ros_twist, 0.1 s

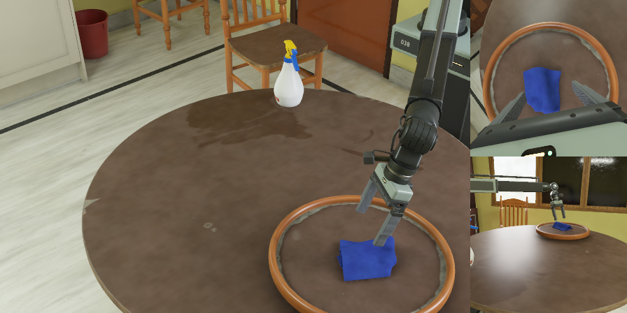R 840 394 132, 29 -16 -94, -49 -87 0, 110. Camera 1758 1065 1145, -49 -64 -59, -78 63 -3

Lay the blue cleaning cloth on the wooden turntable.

twist: {linear: {x: 0.002, y: 0.003, z: 0.104}, angular: {x: -0.04, y: -0.05, z: -0.01}}
gripper: {position: 0.110}
